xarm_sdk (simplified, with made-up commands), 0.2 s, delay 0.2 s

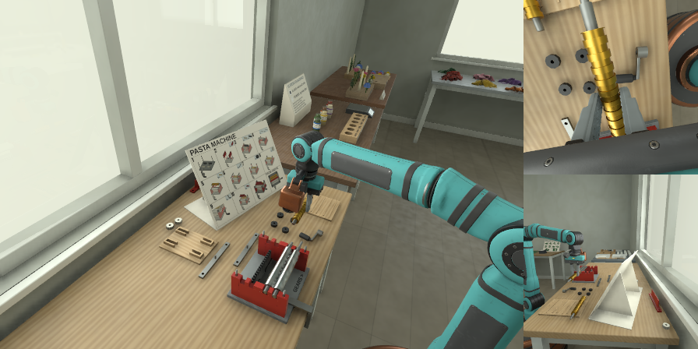R 545 -232 120, -5 -1 -100, -100 2 5, 24. Base. Camera 358 576 740, 34 -78 -53, -90 -43 6
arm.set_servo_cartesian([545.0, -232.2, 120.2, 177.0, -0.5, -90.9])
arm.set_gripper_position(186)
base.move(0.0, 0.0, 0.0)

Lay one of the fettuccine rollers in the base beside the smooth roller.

arm.set_servo_cartesian([556.1, -124.5, 139.3, 175.3, -0.3, -90.5])
arm.set_gripper_position(0)
